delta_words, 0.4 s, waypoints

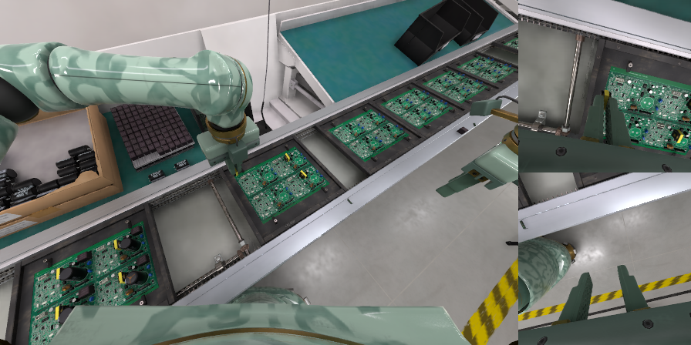R 404 319 171, 0 100 1, 88 0 47, 34. L -60 350 238, -2 100 0, 85 2 52, 5. Base. Head 0 57. Camera 492, 0 84 54, 100 0 0

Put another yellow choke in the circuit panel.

R right 0 tipaway 0 L right 55 down 42 away 28 tipright 1 close 5 B500500500
